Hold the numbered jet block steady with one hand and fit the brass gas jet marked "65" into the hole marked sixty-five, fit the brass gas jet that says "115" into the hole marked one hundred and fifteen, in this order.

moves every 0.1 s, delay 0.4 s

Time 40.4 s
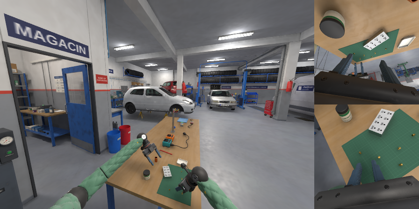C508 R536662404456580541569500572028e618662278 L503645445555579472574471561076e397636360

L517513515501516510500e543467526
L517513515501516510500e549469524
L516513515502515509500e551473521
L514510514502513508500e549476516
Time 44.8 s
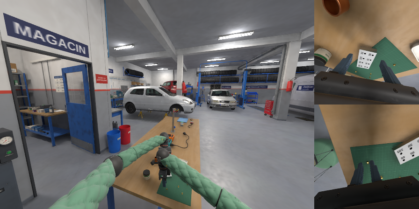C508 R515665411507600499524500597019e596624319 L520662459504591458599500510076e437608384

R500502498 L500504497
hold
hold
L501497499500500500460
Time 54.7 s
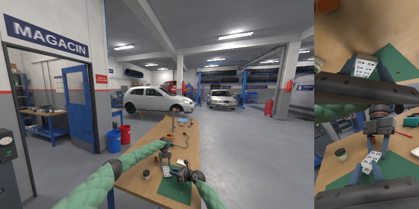C508 R531659436434536565572507569028e601668281 L520672458505591458599500510056e436612382

R510501495486512498500e493496509
R512501495486512498500
R511500495486512498500
R511501495486512498500
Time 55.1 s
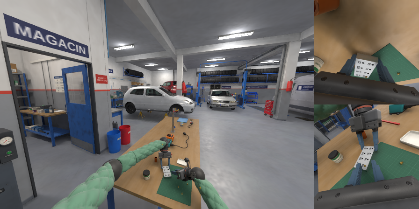C508 R534660435446551567583519552028e600668282 L520672458505591458599499510056e436612382

R511500495486512499500
R511500494486513499500
R511501493486513498500
R510501493486512498500
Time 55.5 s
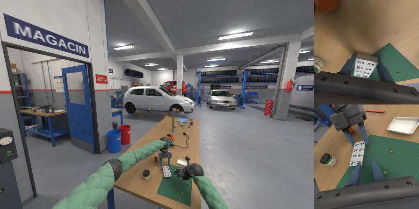C508 R539661433458564564591525534028e599667283 L520672458505591459599500510056e436612382

R511500494486512499500
R511500494486512499500
R510500493487512498500e506480518
R510499493486512498500e513475520
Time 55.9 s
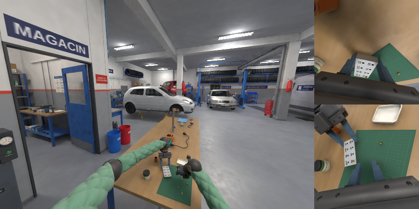C508 R543662431471578556595528510028e598664287 L520672458505591459599500510056e436612382

R512499493486512499500e514473520
R510500492486512499500e511474519
R511499492486512499500e510472520
R509499492486512499500e506473520
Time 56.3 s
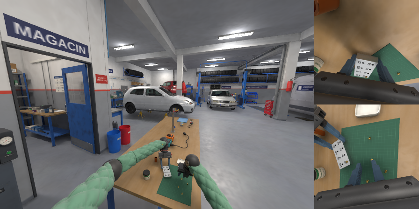C508 R548663429483590541595525484028e600657294 L520672458505591458599500510056e436612382

R510499493486512499500e506472520
R510499492486512499500e503473519
R510498492486512499500e503472519
R509498492487511499500e498476518
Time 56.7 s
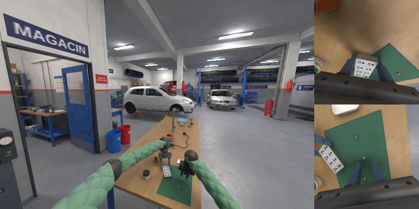C508 R552664426490596526591520465028e605649299 L520672458505591459599500510056e436612382

R509498493488510499500e495480516
R506498494490508499500e495482514
R504497496494506499500e496486511
R502498497497503500500e496491508
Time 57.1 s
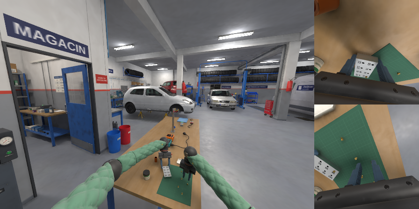C508 R556664423494600507583509445028e609638305 L520672457505591459599500510056e436612382

R501498498
hold
hold
R500505499500501500491
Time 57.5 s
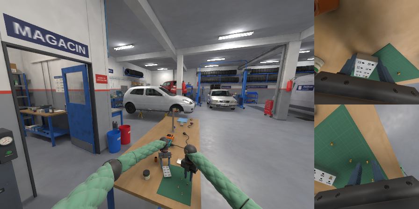C508 R558664421496600495577500436028e610631309 L520672457505591459599500510056e435612382

R500512499500503500500
R500518498500503500500
R500518498500502500500
R500513498
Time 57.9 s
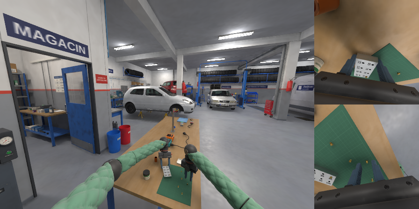C508 R558665421496600495576500435028e610632309 L520672457505591459599500510056e435612382

R499507498501501500500
R499502498
hold
hold
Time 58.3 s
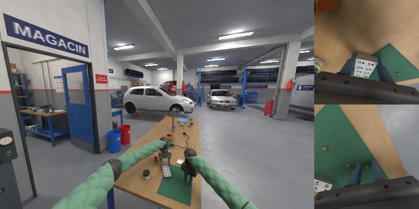C508 R558672421495600494574500433019e609634308 L520672457505591459599500510056e435612382

hold
hold
R501499499500500500497
hold
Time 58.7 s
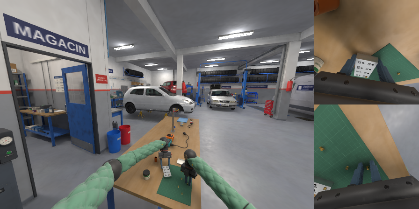C508 R558673421496600495574500432019e609635307 L520672457505591459599500510056e435612382

R501499499500500500497
hold
R500499498500500500497
hold
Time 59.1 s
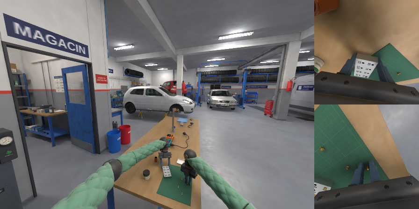C508 R558673421496600495574500433016e609635307 L520672457505591459599500510056e435612382

R500499498500500500497
hold
hold
hold
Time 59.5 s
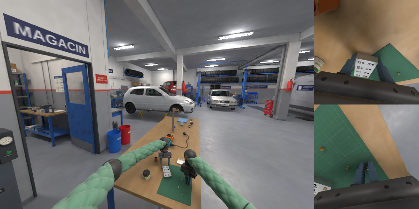C508 R558673421496600495574500433010e609635307 L520672457505591459599500510056e436612382

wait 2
R501491499
R500483499
R495476503502498501500
R490476506504495501500
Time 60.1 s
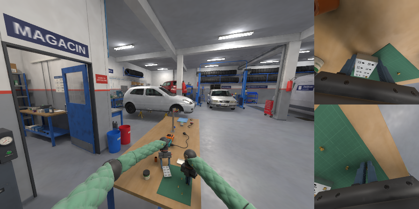C508 R558673421496600495574500433007e609635307 L520672457505591459599500510056e436612382

R490483507507492501500
R492492507510489502500e497502500
R494496506512487503500
R493497507512487503500
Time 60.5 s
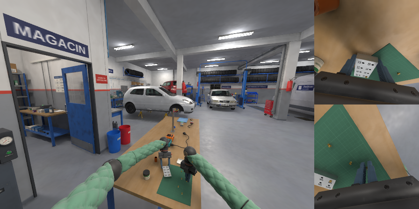C508 R557666422495600497575502434007e610633308 L520672457505591459599500510056e435612382

R492497507513487503500
R490497507513487503500
R489497508512487502500
R489498508512487502500
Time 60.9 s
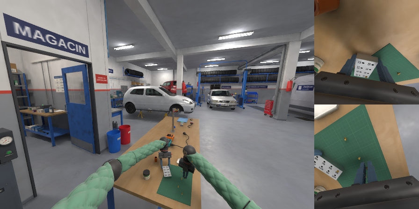C508 R553663427491599513586514451007e612633307 L520672457505591459599500510056e435612382

R489498508512487503500
R490497508512487503500
R489496508512487503500
R488497508512487503500
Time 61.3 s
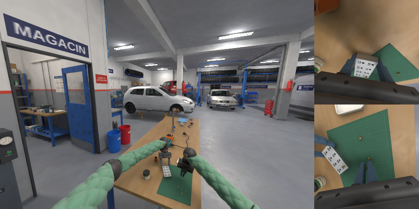C508 R548663431484595528593524473007e614636304 L520672457505591459599500510056e435612382

R488498508513487503500
R488497508513487503500
R488497507513487503500
R488496507512487503500
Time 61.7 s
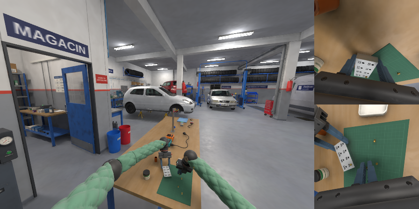C508 R544662434475589538595530494007e615637303 L520672457505591459599500510056e435612382

R489497507512487502500
R488497507513487502500
R488497506513487503500
R488496506512487503500
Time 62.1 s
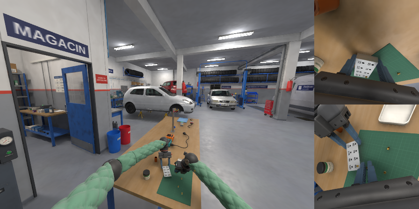C508 R538662438463579548593533518007e615641300 L520672457505591459599500510056e435612382

R489496507512487503500
R488497506512487503500
R488497505512487503500
R488496505513486503500
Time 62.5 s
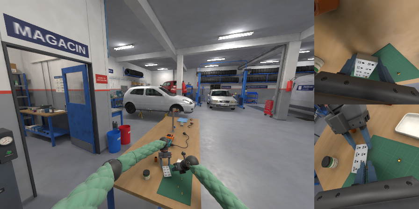C508 R533661442450568553586530542007e614643299 L520672457505591459599500510056e435612382

R489497505513486502500
R489497504513487502500
R489496504512487503500
R491496503512487503500
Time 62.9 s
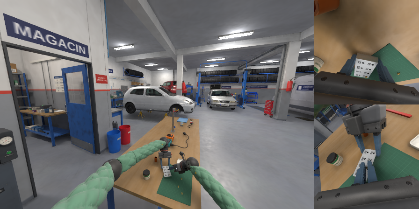C508 R528661445437557553574524563007e611645299 L520672457505591459599500510056e435612382

R492497502513487503500
R492498501512488502500
R490501503509491502500
R489504505506493501500
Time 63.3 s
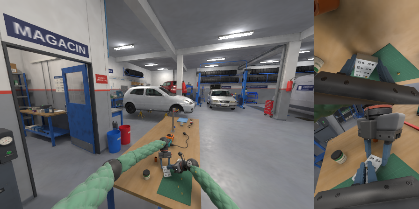C508 R522660448423543547556511582007e604647301 L520672457505591459599500510056e435612382

R493507503
R498506500
R502504498
hold
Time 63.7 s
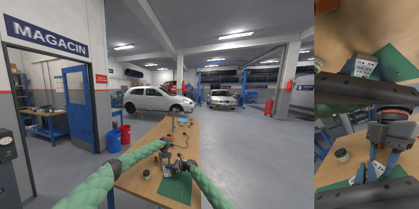C508 R518662450416535541544500590007e596648304 L520672457505591459599500510056e435612382

R501498499
R500498499
hold
R500499499
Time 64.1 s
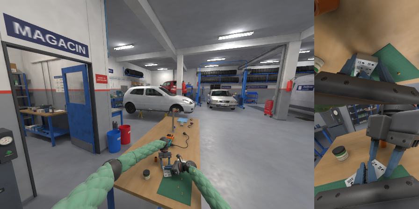C508 R518664450415535540543500590007e594649304 L520672457505591459599500510056e436612382

R500500500
R500500500
R500500499
R500501499
R500501499
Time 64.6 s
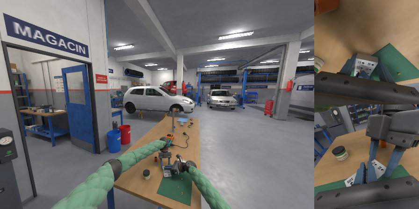C508 R518664450416535540543500590007e594648304 L520672457505591459599500510056e436612382

R500500499
R501500498
R501500498
R502500498
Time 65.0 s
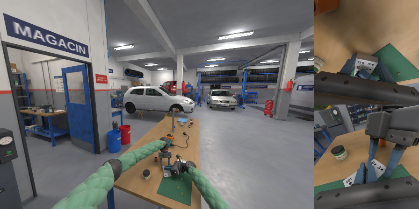C508 R517665451416535540543500590007e593648304 L520672457505591459599500510056e436612382

hold
R503500498
R502500498
R501500498
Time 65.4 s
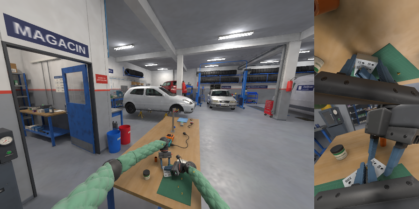C508 R517666451416535540543500590007e593649304 L520672457505591459599500510056e436612382

hold
hold
R500499499500500500506
R500498499
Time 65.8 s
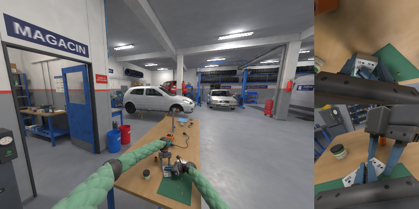C508 R518667451415535540543500590007e593649304 L520672457505591459599500510056e436612382

hold
hold
hold
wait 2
R500495498 L500498498500500500514
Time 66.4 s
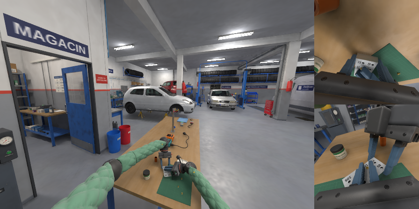C508 R518667451415535540543500590013e593649304 L520672457505591459599500510056e436612382

R500492498
R502487498
R506483497500500500527
R513475493e504494503
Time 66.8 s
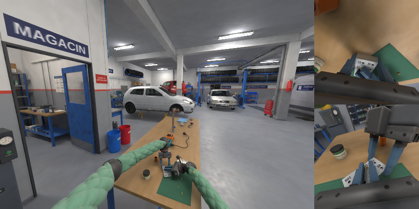C508 R518666451415535540543500590013e593649304 L520672457505591459599500510056e436612382

R520467489 L501497499
R524466487 L501492499
R525468487 L501485500
R519476490 L500475502
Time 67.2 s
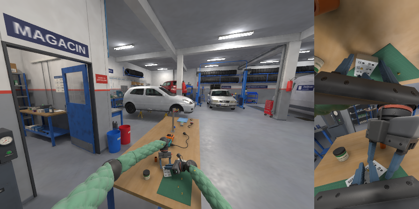C508 R519661450415535540543500590013e595648304 L520672457505591458599500510070e436612382

R512483493 L499467505
R506490496 L498462508
L498465508
L500473506e517479507
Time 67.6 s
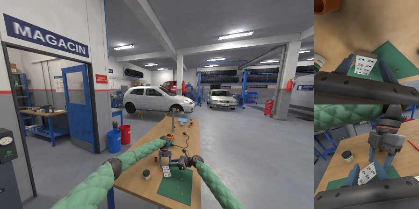C508 R529648445416535541543500590040e605647301 L520668458505591458599500510070e435611383

L500482503e516483506
L500489501e516490504
L500496499
hold
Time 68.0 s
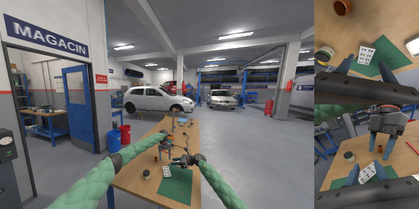C508 R531645444415535540543500590040e608646300 L520653462505591458599499510070e436602385

hold
hold
hold
hold
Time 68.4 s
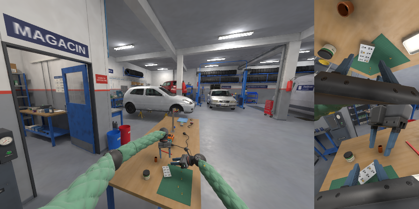C508 R531646444415535540543500590040e608646300 L519650463505591458599500510070e436599386

hold
hold
hold
hold
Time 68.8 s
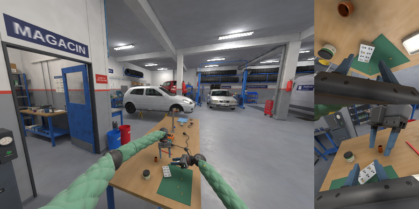C508 R531645444415535540543500590040e608646300 L519651463505591458599500510070e436599386

hold
hold
hold
hold
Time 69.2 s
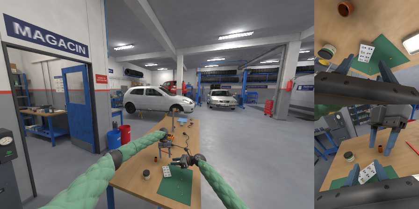C508 R531646444415535540543500590040e608646300 L519651463505591458599500510070e436600386

done
